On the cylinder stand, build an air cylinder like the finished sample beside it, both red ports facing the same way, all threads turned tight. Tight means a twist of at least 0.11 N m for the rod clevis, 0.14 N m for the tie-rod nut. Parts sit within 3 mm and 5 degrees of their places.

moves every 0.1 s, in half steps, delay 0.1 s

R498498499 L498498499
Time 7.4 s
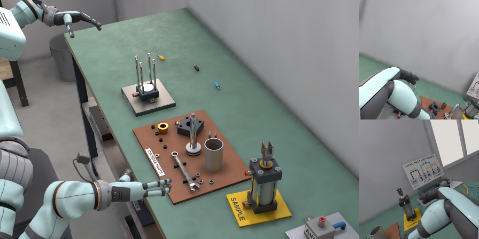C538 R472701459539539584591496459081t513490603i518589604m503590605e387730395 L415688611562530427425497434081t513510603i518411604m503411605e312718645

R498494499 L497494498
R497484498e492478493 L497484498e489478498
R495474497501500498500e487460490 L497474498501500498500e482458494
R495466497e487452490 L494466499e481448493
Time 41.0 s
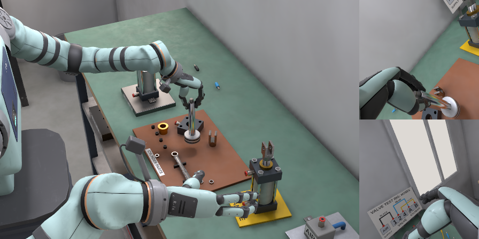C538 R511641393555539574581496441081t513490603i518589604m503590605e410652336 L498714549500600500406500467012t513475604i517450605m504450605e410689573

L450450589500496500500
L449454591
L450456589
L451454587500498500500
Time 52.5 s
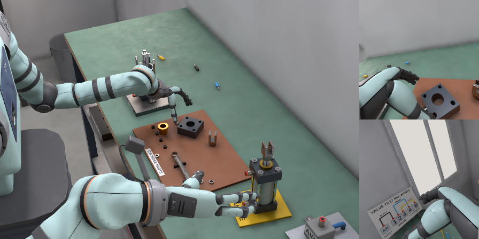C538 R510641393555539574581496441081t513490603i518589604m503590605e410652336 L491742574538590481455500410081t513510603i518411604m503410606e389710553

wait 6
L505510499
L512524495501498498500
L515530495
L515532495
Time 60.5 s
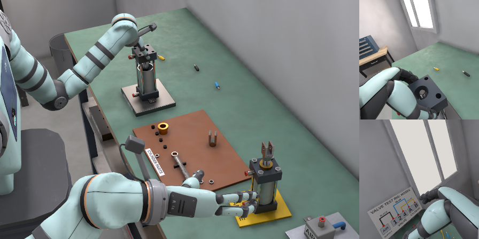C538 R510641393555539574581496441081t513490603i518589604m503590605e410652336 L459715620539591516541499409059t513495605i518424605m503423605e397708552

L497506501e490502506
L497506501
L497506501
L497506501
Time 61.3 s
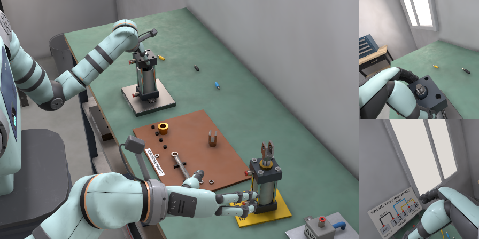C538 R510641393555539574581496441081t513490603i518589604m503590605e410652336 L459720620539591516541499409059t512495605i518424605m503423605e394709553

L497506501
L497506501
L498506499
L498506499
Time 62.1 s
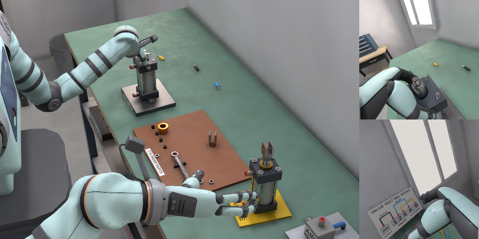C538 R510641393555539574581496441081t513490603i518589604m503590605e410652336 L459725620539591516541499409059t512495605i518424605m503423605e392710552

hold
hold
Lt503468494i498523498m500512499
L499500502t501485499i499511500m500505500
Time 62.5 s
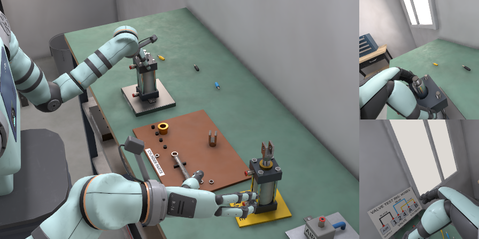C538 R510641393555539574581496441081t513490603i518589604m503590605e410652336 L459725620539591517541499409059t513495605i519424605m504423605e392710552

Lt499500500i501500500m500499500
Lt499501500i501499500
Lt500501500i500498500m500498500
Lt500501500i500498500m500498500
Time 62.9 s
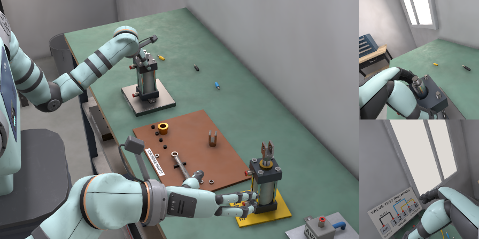C538 R510641393555539574581496441081t513490603i518589604m503590605e410652336 L459725620539591517541499409063t513497604i519422605m504422605e392710552

Lt500503500i500496500m500496500
Lt500511499i500494500m500491500
Lt500509500i499494500
Li499496500m500496500
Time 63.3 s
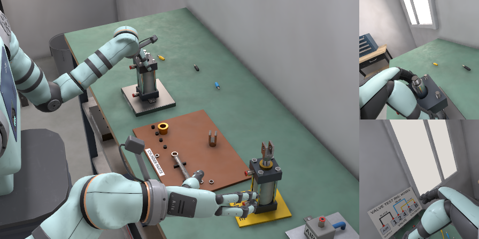C538 R510641393555539574581496441081t513490603i518589604m503590605e410652336 L459725620539591516541499409076t513504604i519416605m503415605e392710552

Lt500501500i499500500m500501500
L494486499t500499500i500502500m500503500
L490468497
L486448496t500499500e507498500
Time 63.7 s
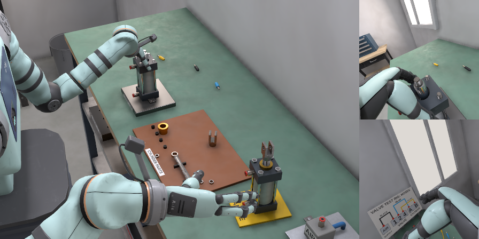C538 R510641393555539574581496441081t513490603i518589604m503590605e410652336 L458724620539591516541499409080t513507604i518415605m503414605e393710552

L481434493
L482438494
L487454495
L492472498500500500500
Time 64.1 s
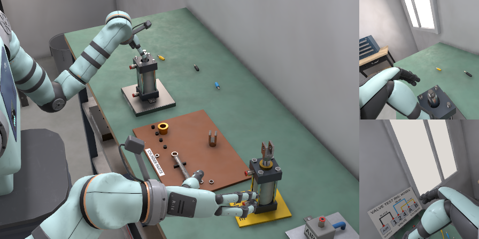C538 R510641393555539574581496441081t513490603i518589604m503590605e410652336 L455712619539590516541499409078t513506604i518416605m503415605e396709551

hold
hold
hold
hold
L497498501
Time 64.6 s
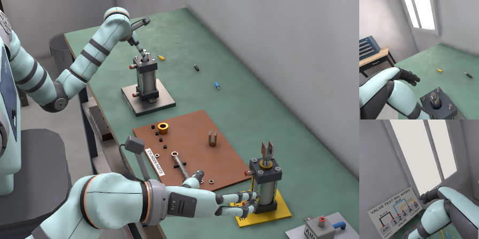C538 R510641393555539574581496441081t513490603i518589604m503590605e410652336 L455709618539590516541499409078t513506604i518416605m503415605e397709551

L493498500 B502500500
L488498497 B505500500
L485498498 B508500500
L483500497 B510500500
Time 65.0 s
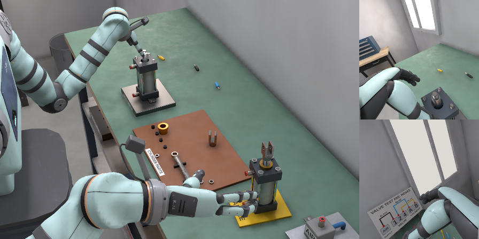C538 R511641393555539574581496441081t513490603i518589604m503590605e411652336 L454708618540590516541499409078t513506604i518416605m503415605e397709551

L480500495 B512500500
L475500495e480508495 B513500500
L473498495e479508497 B514500500
L471498494e482508492 B514500499
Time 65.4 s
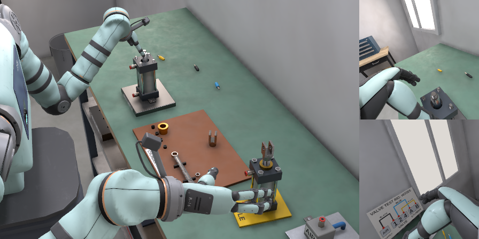C538 R517641395555539574581496441081t513490603i518589604m503590605e416652338 L454709618539590516541499409078t513506604i518416605m503415605e399711550

L471498494e484506491 B513500499
L473498495e484506491 B512500500
L478498494e488504493 B511500500
L481498496 B508500500
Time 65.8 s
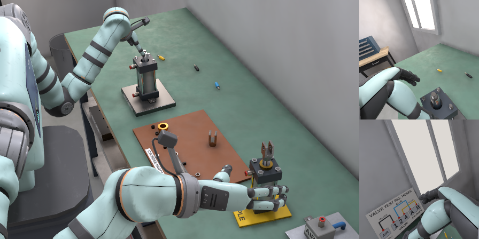C538 R523641396555539574581496441081t513490603i518589604m503590605e421652339 L454709618539590516541499409078t513506604i518416605m503415605e401713550

L487498499 B505500500
B503500500
L494496499
hold
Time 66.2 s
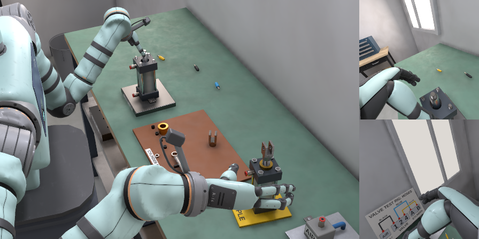C538 R525641397555539574581496441081t513490603i518589604m503590605e424652340 L455709618539591516541499409078t513506604i518416605m503415605e402713550

hold
hold
hold
hold
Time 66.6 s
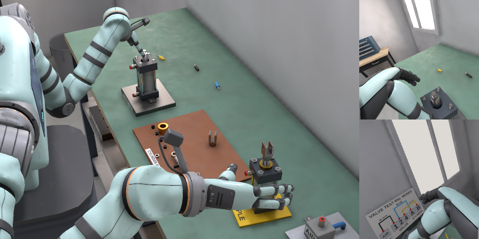C538 R524641397556539574581496441081t513490603i518589604m503590605e424652340 L454708618539590516541499409078t513506604i518416605m503415605e402713550

Li499499500m500507500
Lt500502500i498497500m500528492
Lt500504499i496496499m501543474
Lt500504499i496497499m502538461
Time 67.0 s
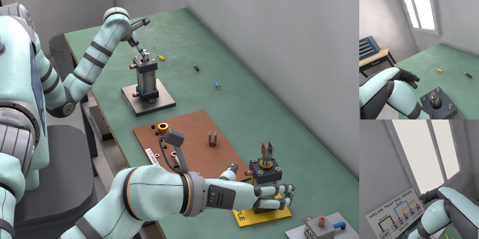C538 R524641397555539574581496441081t513490603i518589604m503590605e424652340 L454709618539590516541499409074t513507604i517414605m503425604e402713550

Lm502521466
hold
Lm500501493
hold
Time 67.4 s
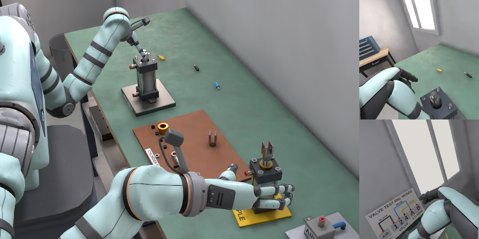C538 R524641397556539574581496441081t513490603i518589604m503590605e424652340 L454708618539590516541499409061t513510603i513411604m505463564e402713550

L498500499500502500500t500492501i500503501m500500499
L502504489501506503500t500489498i499508500e481502505
L505508475502512504500t500486493i500511496e463504511
L507516460501522505500t500488488i500512491e446504513
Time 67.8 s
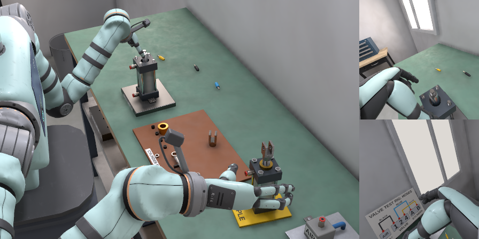C538 R524641397555539574581496441081t513490603i518589604m503590605e424652340 L455709616539591516538500407049t513502603i513417605m505463563e400713550

L510524448502528508500t500490488i500512487e443504506
L512526440502532508500t500489492i500510490e449504496
L514526436502534508500t501489497i501510495e456504493
L515528435503534511500t501492499i501509499e464504486
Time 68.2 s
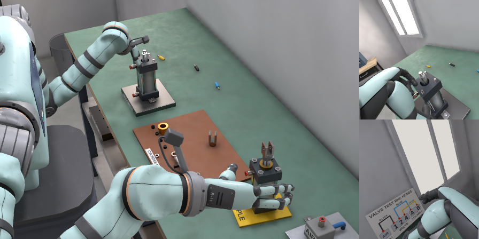C538 R524641397556539574581496441081t513490603i518589604m503590605e424652340 L457715604536593510517504402027t513488591i513433592m505463563e388714551

L515528435503534511500t501496500i501505500e470502485
L515526435501534510500t500499500i500505500e468500491
L516528437501534510500i500503500e469498501
L516528437504534509500t500499500e472496504
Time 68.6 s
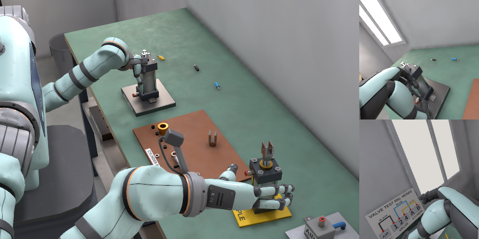C538 R524641397556539574581496441081t513490603i518589604m503590605e424652340 L461722589530595504491507401017t514482591i514440592m505463563e381715549

L514528436504534509500t500498500e478496506
L514528436501534510500t500496498i501505498m500500499e483496509
L516526437501534510500t500498500i500501500m500500499e489496510
L517526436501534510500t500497499i500503499e494496510
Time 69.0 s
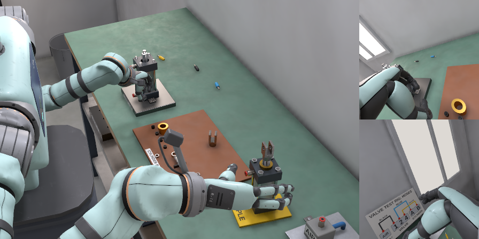C538 R524641397556539574581496441081t513490603i518589604m503590605e424652340 L464728576523597501468509406014t514480591i514443591m505463562e376714550

L516528437504534509500t500500501i499498501m500500501e497496512
L516530433504534509500m500500501e503498511
L518534429501534510500e509500508
L516536433501532510500t500501500i500499500e513498510
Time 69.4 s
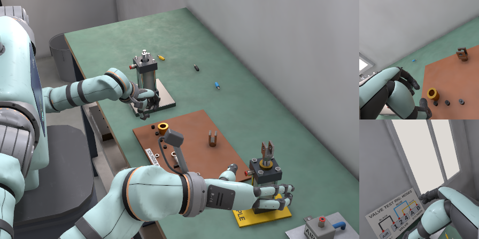C538 R524641397556539574581496441081t513490603i518589604m503590605e424652340 L468736558515599499441508420013t514478591i514443592m505463562e376713552

L515538439501532510500
L513540450503534511500
L512542460504534509500
L508542470502532508500
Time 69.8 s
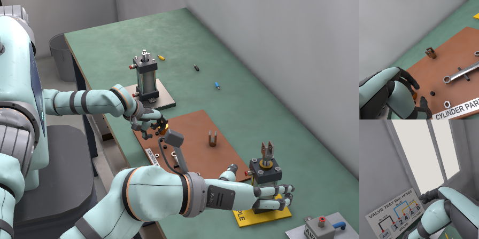C538 R524641397556539574581496441081t513490603i518589604m503590605e424652340 L471745545506600499422504437014t514479591i514442592m505463563e379713555

L504536481500528507500
L502528492500520507500
L501520498500514504500
hold
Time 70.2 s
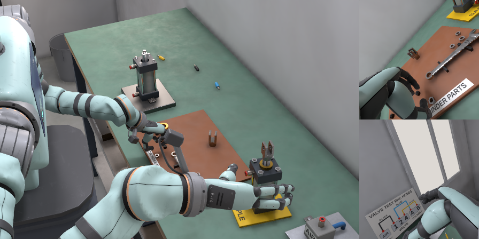C538 R524641397556539574581496441081t513490603i518589604m503590605e424652340 L472753541500600500412500453014t514479591i514442592m505463563e382711559

hold
L499498502500500500500
hold
hold
L499500502500494500500
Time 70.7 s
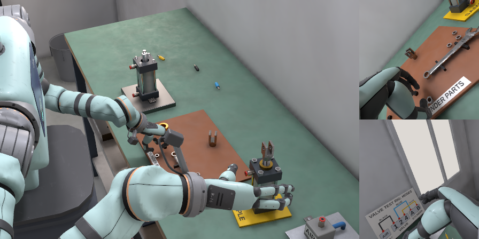C538 R524641397556539574581496441081t513490603i518589604m503590605e424652340 L472754541500600500411500455014t514479591i514442592m505463563e382711561

L498504503500486500500e501506487
L496508502500480500500
L497512501500474500500
L497514501500468500500
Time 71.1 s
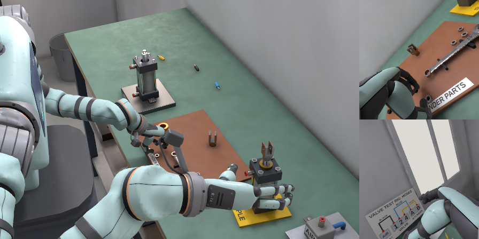C538 R524641397556539574581496441081t513490603i518589604m503590605e424652340 L471755541500600500416500446014t514479591i514442592m505463563e382712557

L496514502500468500500
L497512501500474500500
L497512501500480500500
L498516503500488500500
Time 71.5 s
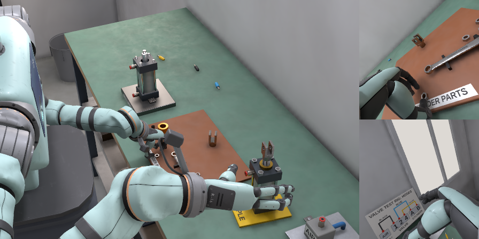C538 R524641397556539574581496441081t513490603i518589604m503590605e424652340 L471759541500600500430500429014t514479591i514442592m505463563e383715547

L498518503
L499510502
L499502502
hold
hold
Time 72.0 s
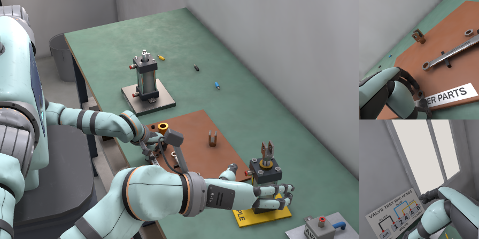C538 R524641397556539574581496441081t513490603i518589604m503590605e424652340 L471762542500600500434500425014t514479590i514442591m505463563e383716545

Lt501497500i500503501
Lt501495500i501504501
hold
Li500504501
Lt500498500i500504501
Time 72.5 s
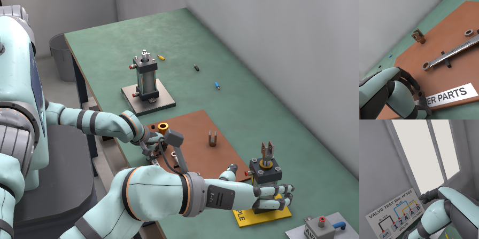C538 R524641397556539574581496441081t513490603i518589604m503590605e424652340 L471762542500600500434500425008t515475590i515446591m505463563e383716545

Li500504501
Lt500498500i501504500
Lt500498500i500505500
Lt500501500i500501500
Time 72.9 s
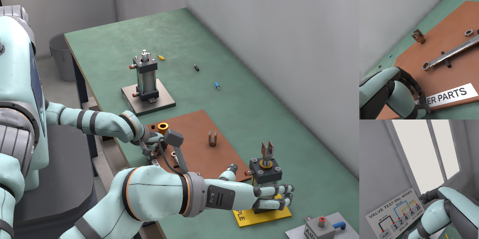C538 R524641397556539574581496441081t513490603i518589604m503590605e424652340 L471762542500600500434500425004t515474591i515450591m505463563e383716545

Lt500498499i500502499m500500498
Lt501495497i501504497m500500497
Li501504498
Lt501494498i501505498m500500497
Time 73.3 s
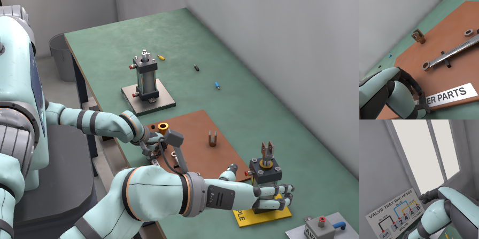C538 R524641397556539574581496441081t513490603i518589604m503590605e424652340 L471762542500600500434500425003t515473590i515451591m505463561e383716545

Lm500500497
hold
Lm500500497
hold
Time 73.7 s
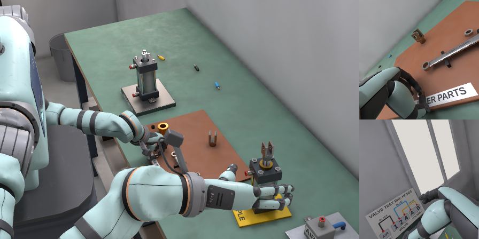C538 R524641397556539574581496441081t513490603i518589604m503590605e424652340 L471762542500600500434500425003t515473590i516451591m505463557e383716545

L499496502
L499480502m500500498e500500504
L500458504
L498438508500496500500
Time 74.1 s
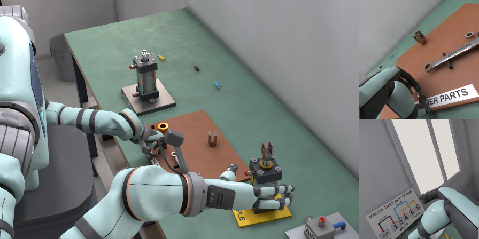C538 R524641397556539574581496441081t513490603i518589604m503590605e424652340 L471759542500600500434500425003t515473590i516451591m505463555e383716546

L496424514500492500500i501506498m500499498e502502485
L494410522500490500500e513500498
L492402530500488500500e521500503
L491400534500486500500e532500505
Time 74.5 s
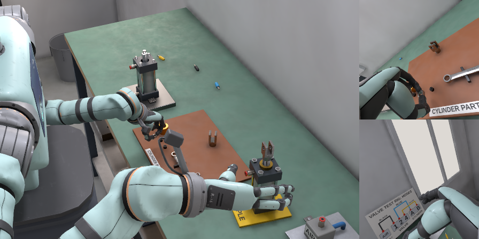C538 R524641396556539574581496441081t513490603i518589604m503590605e424652340 L470741545500600500438500421003t515473590i516451592m505462553e384716544

L491402539502486501500e537500492
L489408551502486501500e540502475
L486420564500484500500e541502473
L481440579502482501500e534498490
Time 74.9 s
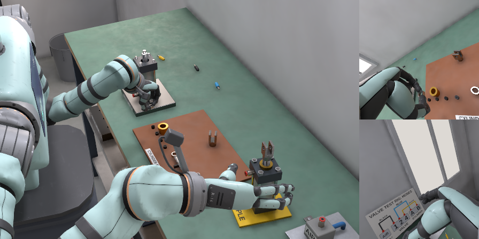C538 R524641397556539574581496441081t513490603i518589604m503590605e424652340 L468722553500600500446500416003t515473590i516451592m505462553e391716542

L478456594502484501500e523494511
L475476601502484501500e508494535
L473492605502484501500e494492550
L474498608500486500500e487490555
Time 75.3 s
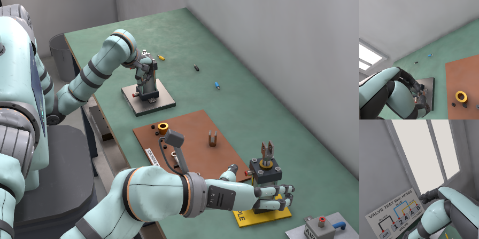C538 R524641397555539574581496441081t513490603i518589604m503590605e424652340 L463713575500600500458500409003t515473590i516451592m505462553e396715544

L475498606500486500500e487488550
L474498603503488499500e484486551
L474498603503490499500e481482556
L474500603502488501500e481478561
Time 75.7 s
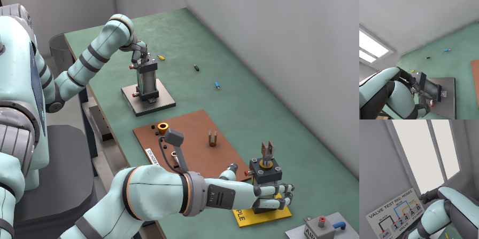C538 R524641397555539574581496441081t513490603i518589604m503590605e424652340 L458713596500600499466499406003t515473590i516451592m505462553e393713555

L475502601500486500500e480476558
L478508594501486498500e481476549
L482514578503486499500e481480537
L488522548503488499500
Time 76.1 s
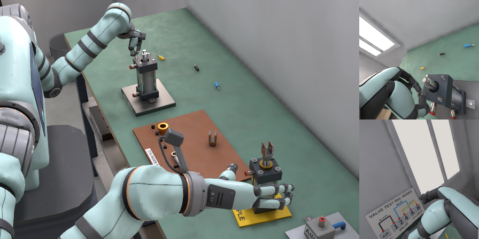C538 R524641397555539574581496441081t513490603i518589604m503590605e424652340 L452714619500600499477499403003t515473590i516451592m505462553e390708567

L494526522501492498500
L496516507
hold
hold
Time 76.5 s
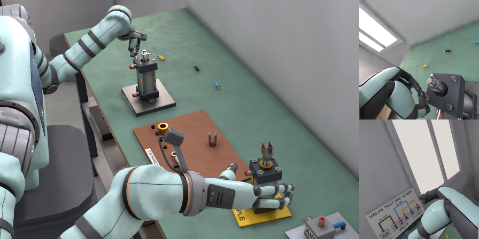C538 R524641397556539574581496441081t513490603i518589604m503590605e424652340 L451719624500600500482500402003t515473590i516451592m505462553e387706570

L500498500
hold
hold
L500498500
hold
L500498500
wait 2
